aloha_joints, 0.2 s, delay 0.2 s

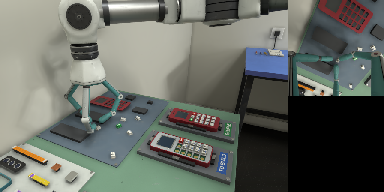R joints 87 -10 -88 56 -99 88 41, 539 232 795, 0 0 -100, -91 -41 0, 21, tips 0 -17 167, 15 8 167, -15 9 168. Torso joints 275. Base. Camera 117 402 1105, 70 -57 -43, -63 -78 -1
[1.517, -0.170, -1.537, 0.971, -1.734, 1.536, 0.716, 0.12, 0.000, -0.017, 0.167, 0.015, 0.008, 0.167, -0.015, 0.009, 0.168, 0.275, 0.000, 0.000, 0.000]

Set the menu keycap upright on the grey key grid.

[1.505, -0.171, -1.545, 0.968, -1.741, 1.525, 0.715, 0.06, 0.000, -0.012, 0.167, 0.011, 0.006, 0.167, -0.010, 0.006, 0.167, 0.275, 0.000, 0.000, 0.000]
